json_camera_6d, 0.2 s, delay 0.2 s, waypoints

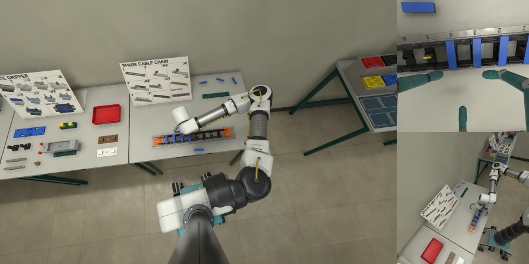R -84 -28 1106, -1 17 99, -89 -46 7, 79, tips 0 -46 199, 40 24 200, -39 23 199. Base. Camera 1095, 0 -36 -93
{"arm": {"position": [-0.084, -0.028, 1.106], "rotation": [-0.465, 0.872, -0.154, -0.885, -0.459, 0.073], "gripper": 0.079, "thumb": [0.000, -0.046, 0.199], "index": [0.040, 0.024, 0.200], "middle": [-0.039, 0.023, 0.199]}, "base": [0.000, 0.000, 0.000]}

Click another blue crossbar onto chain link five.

{"arm": {"position": [-0.070, 0.000, 1.094], "rotation": [0.177, 0.967, -0.183, -0.976, 0.148, -0.162], "gripper": 0.079, "thumb": [0.000, -0.048, 0.199], "index": [0.040, 0.024, 0.200], "middle": [-0.039, 0.023, 0.199]}, "base": [0.000, 0.000, 0.000]}
